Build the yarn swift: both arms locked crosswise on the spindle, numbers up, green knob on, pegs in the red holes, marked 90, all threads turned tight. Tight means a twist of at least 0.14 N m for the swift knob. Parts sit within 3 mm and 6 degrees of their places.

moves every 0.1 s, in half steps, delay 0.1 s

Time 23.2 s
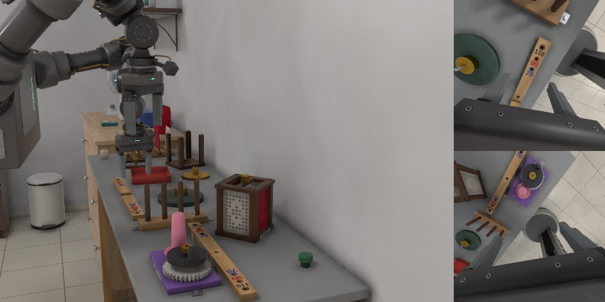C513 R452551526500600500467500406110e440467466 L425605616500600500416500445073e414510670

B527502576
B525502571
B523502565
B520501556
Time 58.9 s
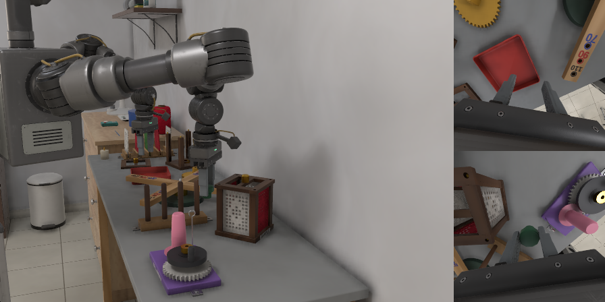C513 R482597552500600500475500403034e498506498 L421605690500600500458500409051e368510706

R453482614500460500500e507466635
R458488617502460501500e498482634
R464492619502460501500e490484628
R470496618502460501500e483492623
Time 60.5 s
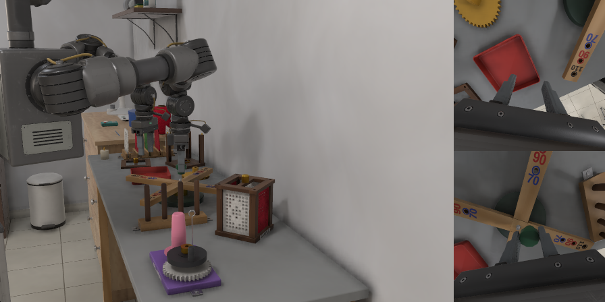C513 R459608638500600499511499401034e476514582 L421605690500600500458500409051e368510706

R496514529
R500504510502504501500
hold
hold
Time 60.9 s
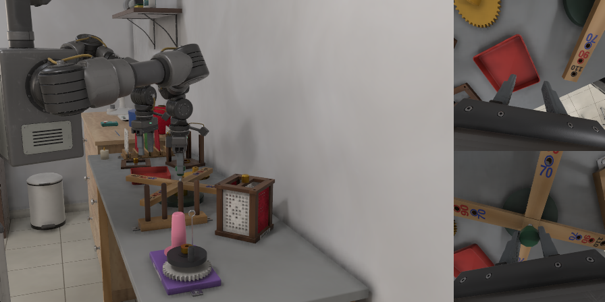C513 R458610643500600500505500400034e471518587 L421605690500600500458500409051e368510706

hold
hold
R497504500
R497510500
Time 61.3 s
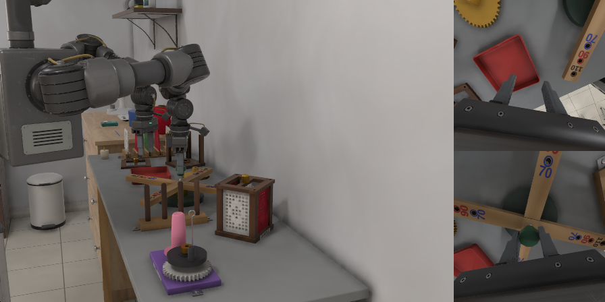C513 R458610643499600500505500400034e471518587 L421605690500600500458500409051e368510706

R498514499
R500516500
R500516500
R500516500
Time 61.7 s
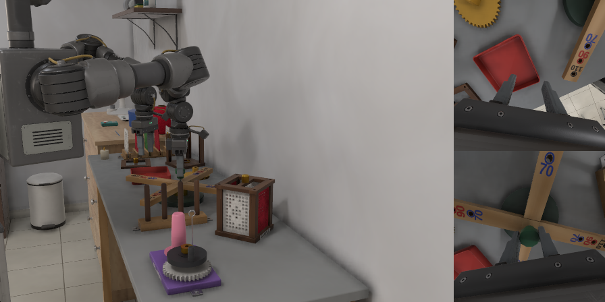C513 R458613643499600500505500400034e470519588 L421605690500600500458500409051e368510706

R501516498
R500516500
R500510500
hold
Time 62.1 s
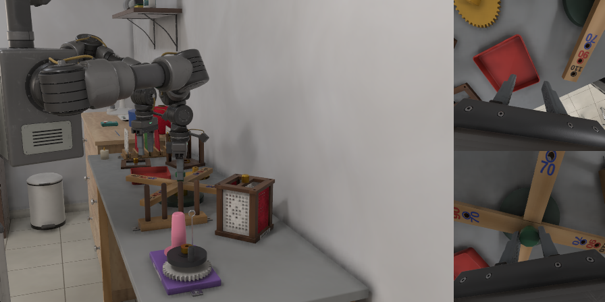C513 R458615643500600500505500400034e470521588 L421605690500600500458500409051e368510706

hold
R500506500500546500500
R500506500500590500500e502518497
R500506500500616500500e501510498
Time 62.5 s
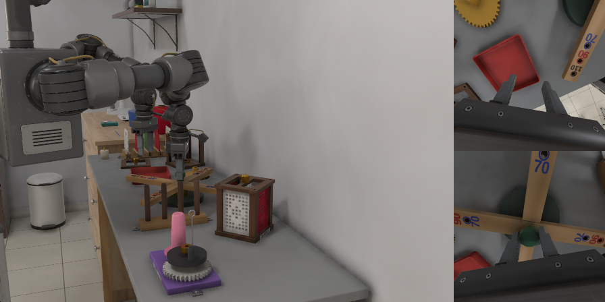C513 R458615643500600500487500401034e470522588 L421605690500600500458500409051e368510706

R500506500500618500500e500502500
R500506500498622499500
R500506500498620499500e499508502
R502506501500620500500e498506499
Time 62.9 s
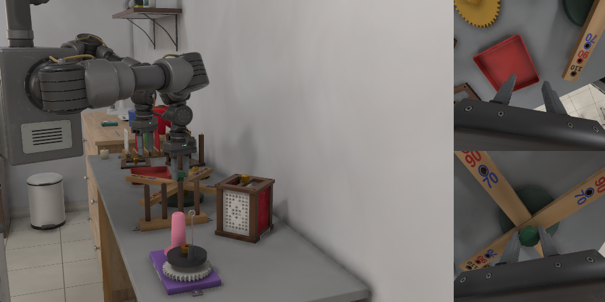C513 R458615642500600500421500439034e471523588 L421605690500600500458500409051e368509706

R502506501500620500500e500500500
R502506501500622500500e500500500
R502506501500622500500
R502506501500622500500e500502500
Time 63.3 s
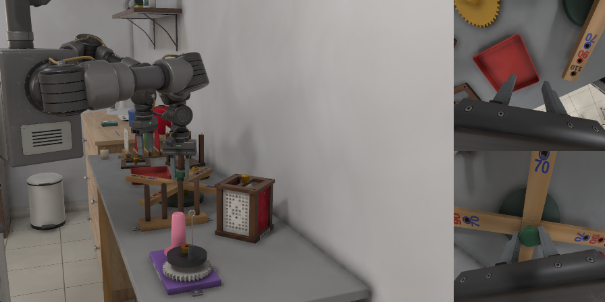C513 R458615642500600500403500523034e471524588 L421605690500600500458500409051e368510706

R502506501500624500500
R502506501498622499500e498502503
R502506501500622500500e498502499
R502506501500620500500e500496500
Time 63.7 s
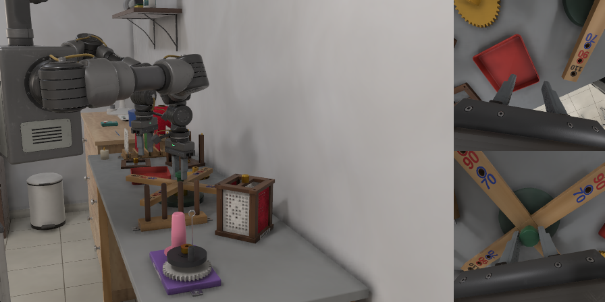C513 R458615643500600500441500581034e471524588 L421605690500600500458500409051e368509706

R502506501498622499500e498498503
R502506501498620499500e498502503
R502506501498620499500e498504503
R502506501498622499500e498502503
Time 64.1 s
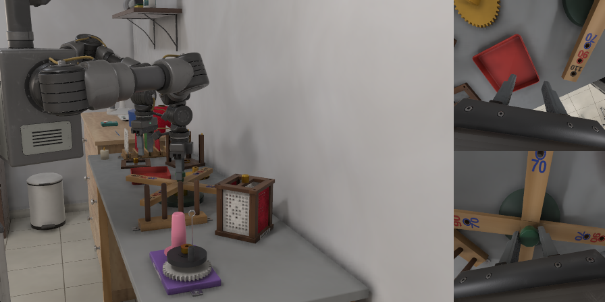C513 R458615643500600500516500599034e471523588 L421605690500600500458500409051e368510706

R502504501498622499500e500504503
R503504500500622500500e499504502
R503504500500620500500e500500500
R503504500500622500500e500502500
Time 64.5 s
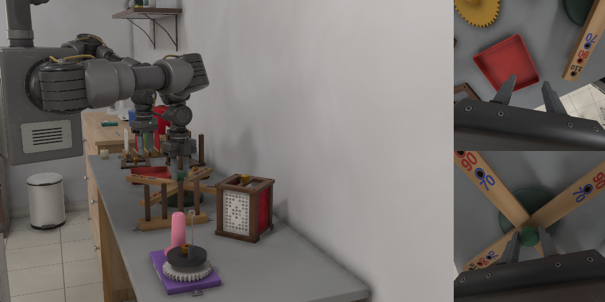C513 R458616643500600500583500556034e471524588 L421605690500600500458500409051e368509706

R502504501500620500500e500506500
R500504500500622500500e500506500 Le496506499
R500504500500614500500e497498500
R500504500500574500500
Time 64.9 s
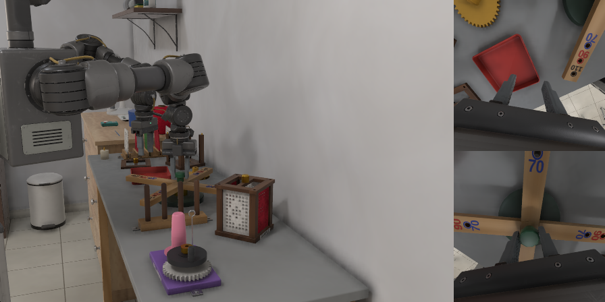C513 R458616643500600500596500471034e471523588 L421605690500600500458500409051e368510706

R500504500500534500500
hold
hold
hold
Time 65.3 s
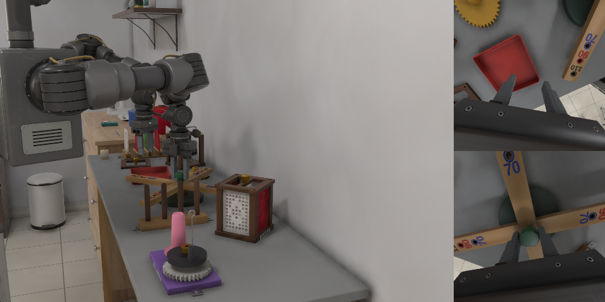C513 R458616643500600500590500457034e471523588 L421605690500600500458500409051e368510706

R500504500500500500514
hold
hold
hold
R500500500500476500500
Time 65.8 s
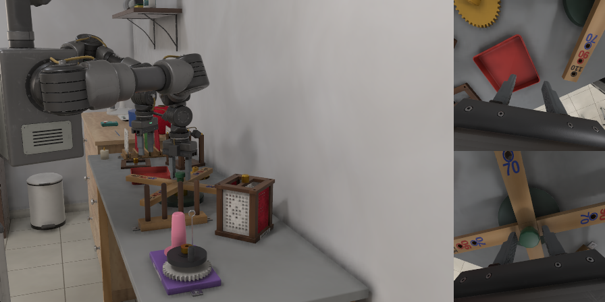C513 R458616643500600500590500457048e471524588 L421605690500600500458500409051e368510706

R500500500500434500500
R500500500500400500500
R500498500500384500500e492468504
R501498498500382500500
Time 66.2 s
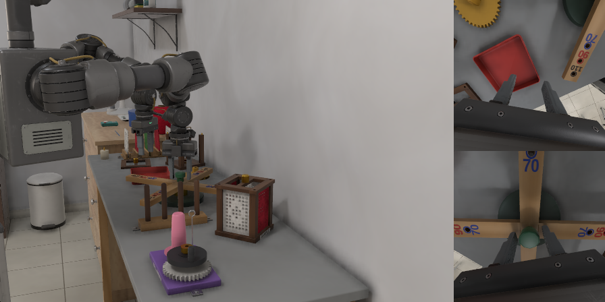C513 R458616643500600500600500492048e470522588 L421605690500600500458500409051e368510706

R500498497500382500500e484462508
R498500499499384502500
R500500500500384500500e492484504
R500500500500384500500e500500500
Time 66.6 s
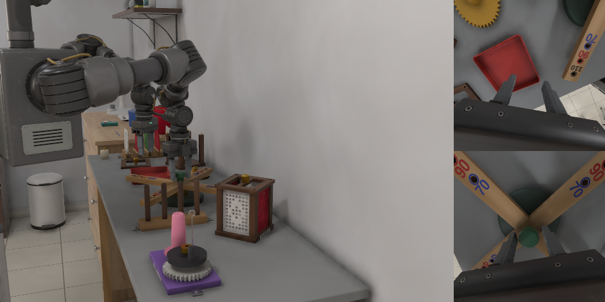C513 R458616643500600500576500565048e467515590 L421605690500600500458500409051e368510706

R501500498500382500500e505502496
R501500498500382500500e500500500
R500500500500382500500e500500500
R500500500500382500500e500500500
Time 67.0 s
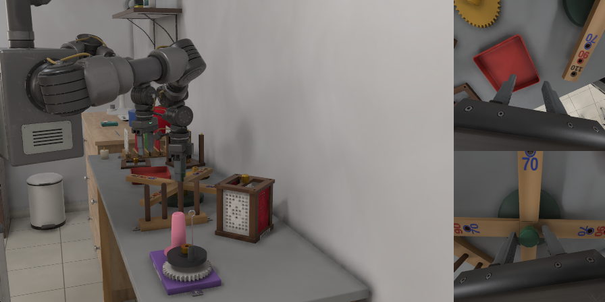C513 R458616643500600500499500600048e467515590 L421605690500600500458500409051e368510706

R500498500500382500500e500500500
R500500500500384500500e500500500
R500500500500382500500e501498498
R500500500499382502500e501498498
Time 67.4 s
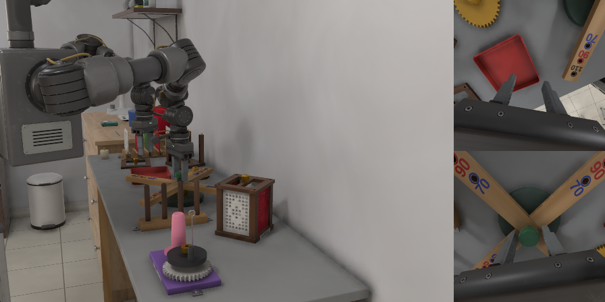C513 R458616643500600500435500576048e467515590 L421605690500600500458500409051e368510706

R500498500499382502500e500500500
R500500500500382500500e504506498
R500500500500384500500
R501500498500382500500e500500500
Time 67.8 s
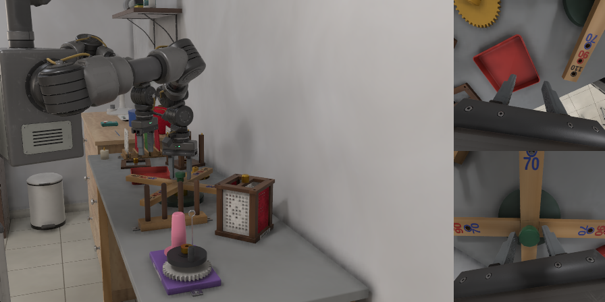C513 R458616643500600499400500508048e467515590 L421605690500600500458500409051e368510706

R500498500500382500500e500500500
R498500499502382501500
R500500500500382503500e501496498
R501500498500406500500
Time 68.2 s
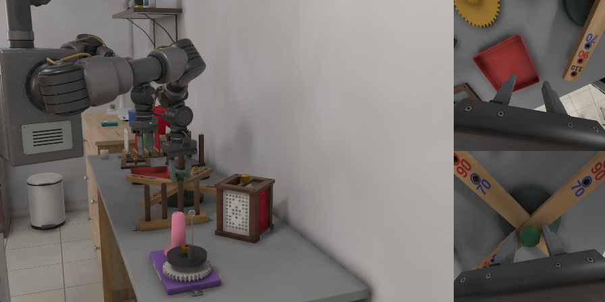C513 R458616643500600500431500428048e467514590 L421605690500600500458500409051e368510706

R500500500500448500500
hold
hold
hold
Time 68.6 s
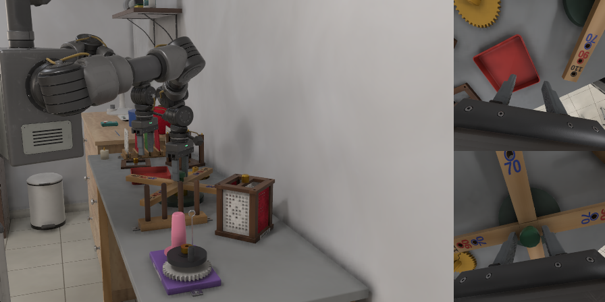C513 R458616643500600500458500409048e467514590 L421605690500600500458500409051e368510706

R500500500500500500478
hold
hold
hold
R500500500
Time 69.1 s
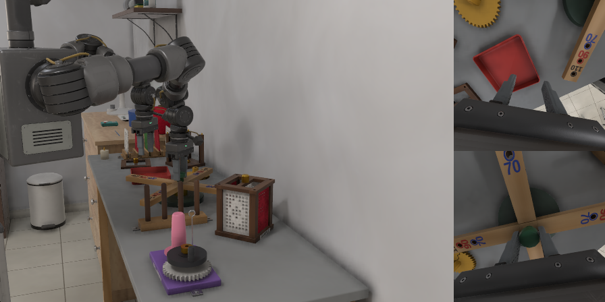C513 R458616643500600500458500409034e467514590 L421605690500600500458500409051e368510706

hold
R500500500500524500500
R500500500500566500500
R500500500500600500500
R502500501500616500500
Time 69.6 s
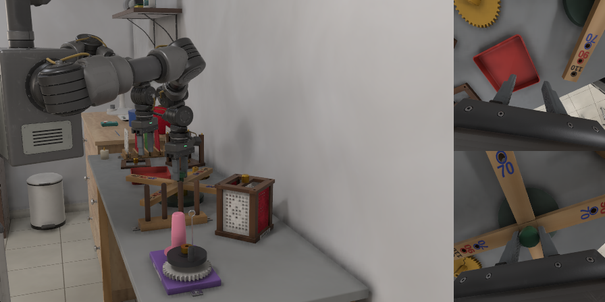C513 R458616643500600500443500418034e467515590 L421605690500600500458500409051e368510706

R502500501500618500500
R502500501500618500500
R502500501500616500500
R502500501500616500500e505516496
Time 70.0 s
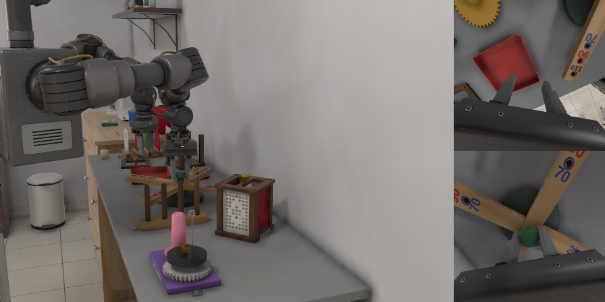C513 R458616643499600500402499482034e470521588 L421605690500600500458500409051e368510706

R502500501498616499500
R502500501500620497500e502502501
R502500501501620498500e499500502
R502500501501618498500e500494500
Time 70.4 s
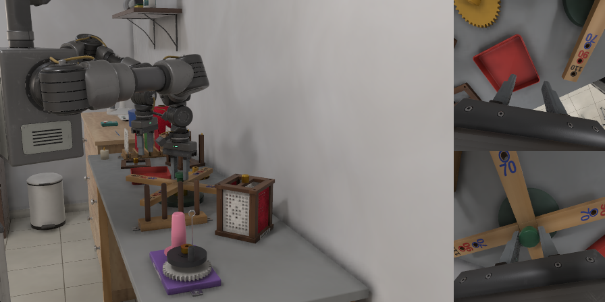C513 R458616643499600500424500565034e471524588 L421605690500600500458500409051e368510706

R502500501498616499500e498498503
R502500501498616499500e500502503
R502500501498616499500e502498501
R502500501498618499500e498496503
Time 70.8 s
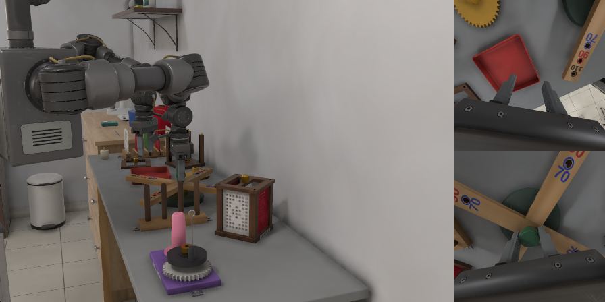C513 R458616643499600500481500598034e471524588 L421605690500600500458500409051e368510706

R502500501498618499500e498500503
R502498501498618499500e498498503
R502498501498618499500e500500503
R502498501498618499500e500496503
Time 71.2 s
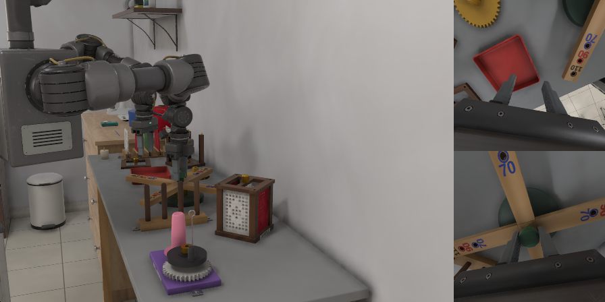C513 R458616643500600500556500583034e471524588 L421605690500600500458500409051e368510706

R502498501500618500500e497500500
R502498501500618500500e497498500
R502498501500618500500e499494502
R500498500500618500500
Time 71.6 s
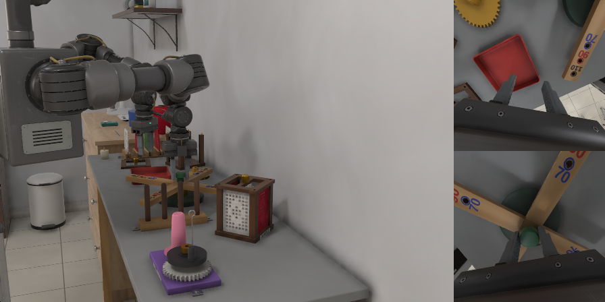C513 R458616643500600500598500519034e471524588 L421605690500600500458500409051e368510706

R500498500500594500500e504506498
R500498500500552500500
hold
hold
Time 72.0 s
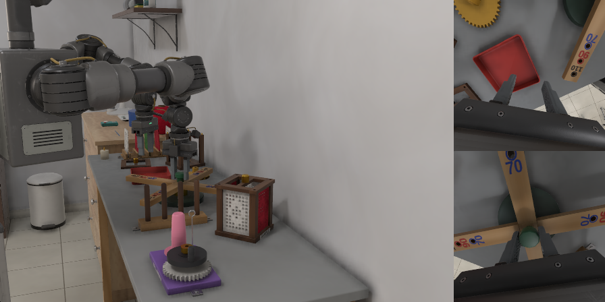C513 R458616643500600500591500458034e471525588 L421605690500600500458500409051e368510706

R500498500500500500500
R500498500500500500514
hold
hold
hold
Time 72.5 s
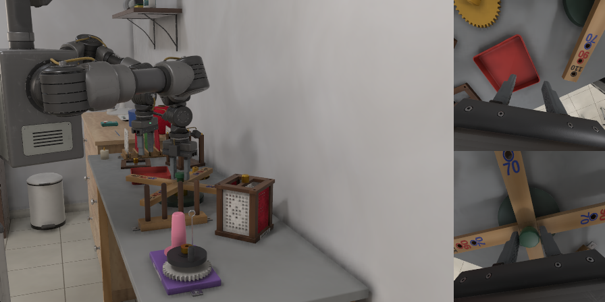C513 R458616643500600500590500457048e471525588 L421605690500600500458500409051e368510706

R500500500500492500500
R500500500500456500500
R500500500500416500500
R498500499500390500500
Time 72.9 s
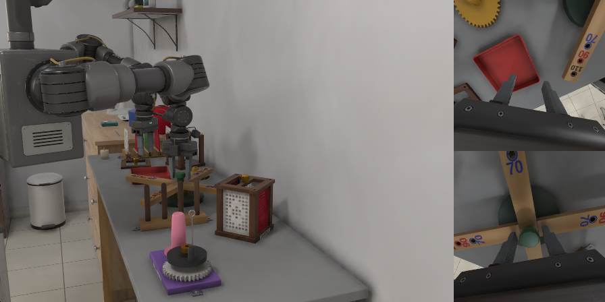C513 R458616643500600500594500466048e471524588 L421605690500600500458500409051e368510706

R498500499500384500500e491470506
R500500500500384500500
R500500500499382502500e488466506
R501500498499382502500
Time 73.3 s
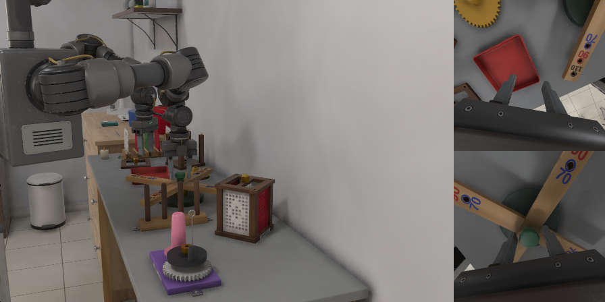C513 R458616643500600500592500540048e469519589 L421605690500600500458500409051e368510706

R501498498500384500500
R500498500502382501500e496492502
R500498500502382501500
R500500500500382500500e504506498
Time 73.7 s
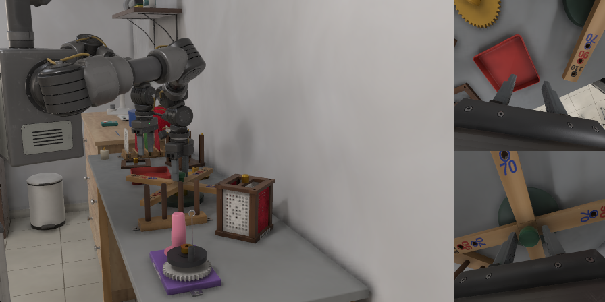C513 R458616643500600500537500593048e467515590 L421605690500600500458500409051e368510706

R501500498500382500500e504504498
R500502500500382500500
R500500500500384500500e496496502
R498498499500384500500e500502500
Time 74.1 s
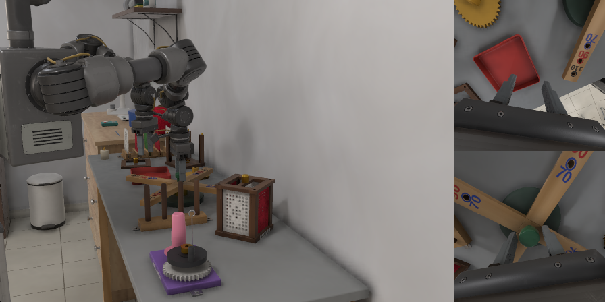C513 R458616643500600500460500592048e467515590 L421605690500600500458500409051e368510706

R500498500500384500500e504506498
R503500500500382500500e500498500
R500500500500382500500e500500500
R498500499500382500500e500500500
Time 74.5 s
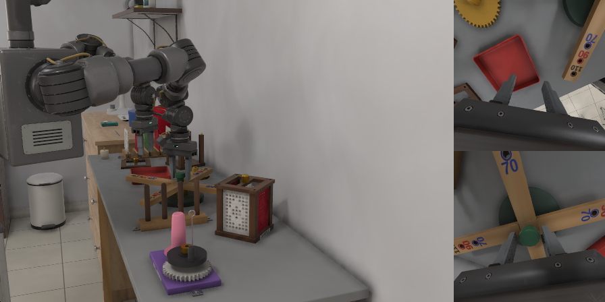C513 R458616643500600500407500537048e467515590 L421605690500600500458500409051e368510706

R500500500499382502500e501500498
R500500500499382502500e501498498
R500498500500382500500e500498500
R500498500502382501500e500498500
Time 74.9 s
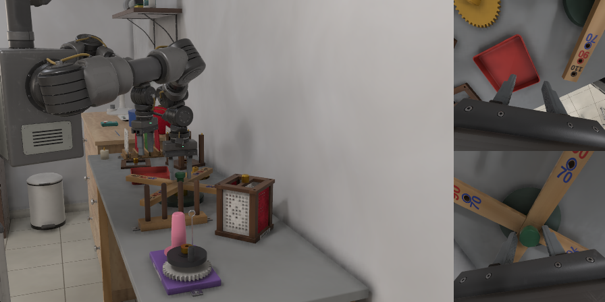C513 R458616643500600499408500460048e467515590 L421605690500600500458500409051e368510706

R500500500500388500500e505504496
R501500498500426500500
R500500500500466500500
hold
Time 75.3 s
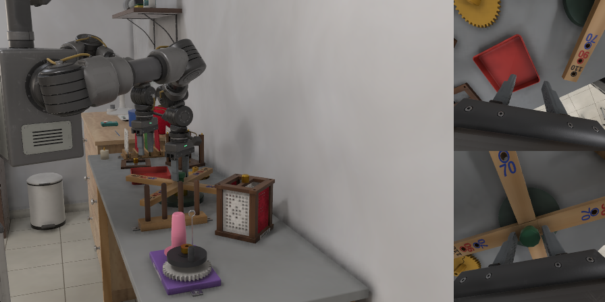C513 R458616643500600500457500410048e467515590 L421605690500600500458500409051e368510706

hold
hold
R498500499500502500478
hold
hold
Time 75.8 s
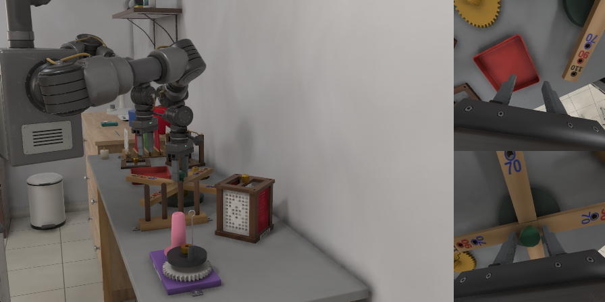C513 R458616643500600500457500410048e467515590 L421605690500600500458500409051e368510706

hold
hold
hold
R502500501500522500500
R502500501500564500500
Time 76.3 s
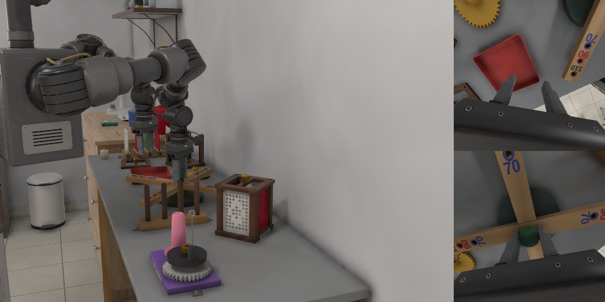C513 R458616643500600500457500410034e467515590 L421605690500600500458500409051e368510706

R502500501500600500500
R502500501500616500500
R502500501500618500500
R502500501500618500500
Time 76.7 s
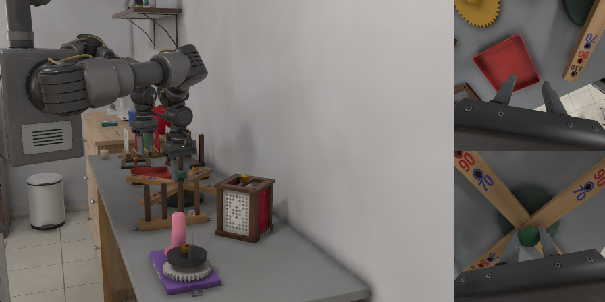C513 R458616643500600500416500445034e469519589 L421605690500600500458500409051e368510706

R502498501500618500500e505516496
R500498500500620500500
R500498500500620500500e501500498
R500498500500618500500e501500498
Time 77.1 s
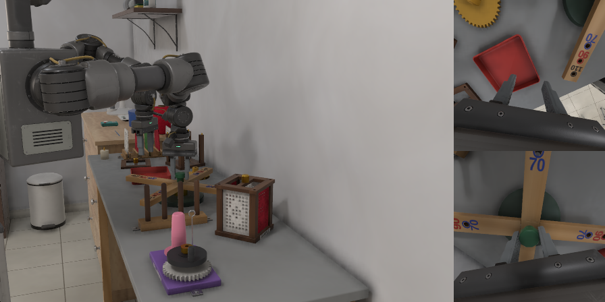C513 R458616643500600500402500520034e471524588 L421605690500600500458500409051e368510706

R500498500501618498500e499498502
R500498500498618499500e498496503
R500498500500618500500
R500498500500618500500e500496500
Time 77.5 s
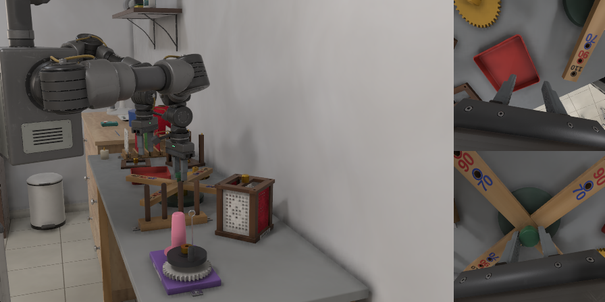C513 R458616643499600500454500589034e471524588 L421605690500600500458500409051e368510706

R502498501498616499500e498494503
R500498500498618499500e498494503
R500498500498616499500e499500502
R500498500498618499500e499500502
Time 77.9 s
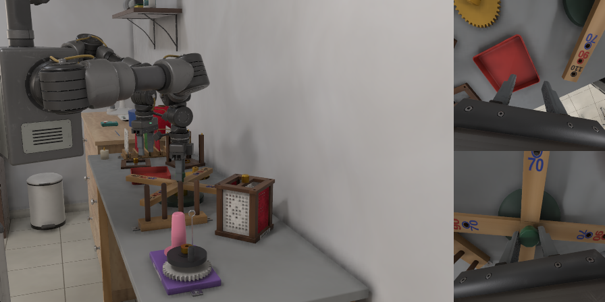C513 R458616643500600500530500595034e471524588 L421605690500600500458500409051e368510706

R500498500498618499500e498496503
R502498501500618500500e498500503
R502498501500618500500e500500500
R502498501500618500500e500498500
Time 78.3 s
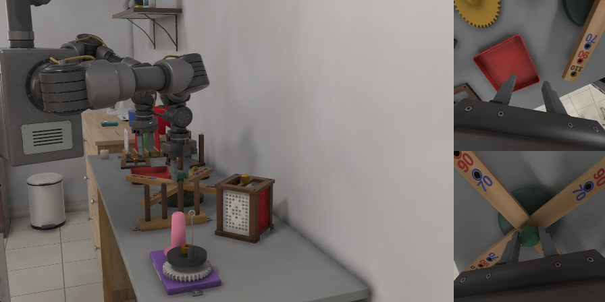C513 R458616643500600500589500546034e471524588 L421605690500600500458500409051e368509706

R502498501500618500500e501504498
R502498501500618500500e503498500
R502498501500594500500
R502498501500552500500
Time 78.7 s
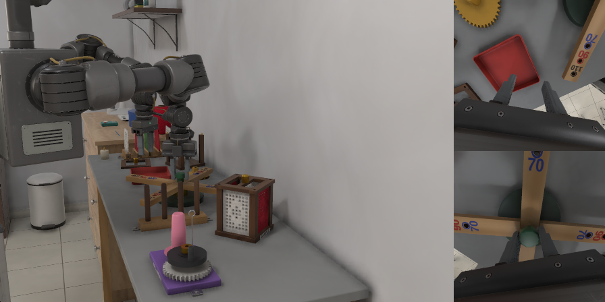C513 R458616643500600500596500470034e471524588 L421605690500600500458500409051e368509706

hold
hold
hold
R502498501500500500514
hold
